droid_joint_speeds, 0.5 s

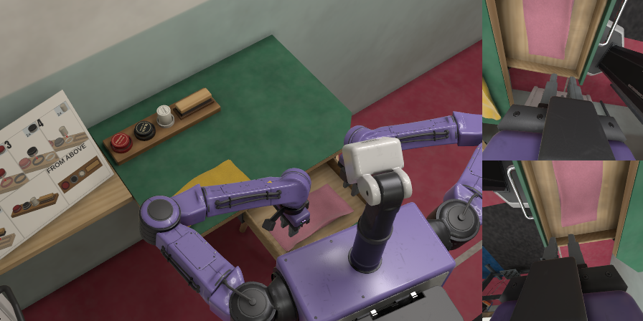R joints 103 63 71 133 -61 -96 -3, 366 -184 881, 0 0 -100, 98 20 0, 23. L joints 95 28 80 126 -62 -97 49, 324 29 876, 1 0 -100, -98 -20 -1, 23. Torso joints 701. Base. Camera -371 440 2368, 53 -21 -82, -40 -92 -2

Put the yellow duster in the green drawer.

[-0.10, -0.81, 0.11, -0.67, 0.10, 0.06, 0.05, 0.69, -0.03, 0.64, 0.03, -0.03, 0.05, -0.12, -0.56, 0.73, 0.000, 0.000, 0.000, 0.000]
